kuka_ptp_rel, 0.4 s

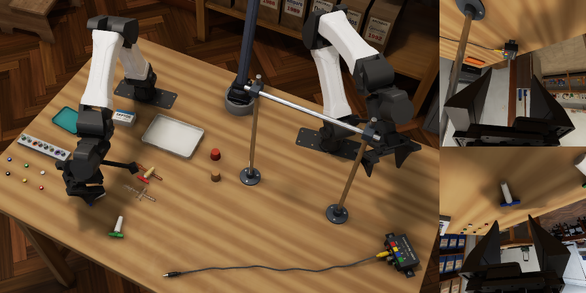R joints 9 17 104 36 117 46, 467 -284 830, 42 -39 -82, 67 74 -1, 57. L joints -39 -43 129 54 92 -7, 212 437 943, 49 43 -76, -57 82 10, 75. Camera 995 286 2013, -54 -19 -82, -33 94 0

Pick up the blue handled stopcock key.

R: PTP_REL {A1 0.00, A2 0.20, A3 3.16, A4 -3.96, A5 -0.02, A6 -0.32}
R: GRIP(54.0)
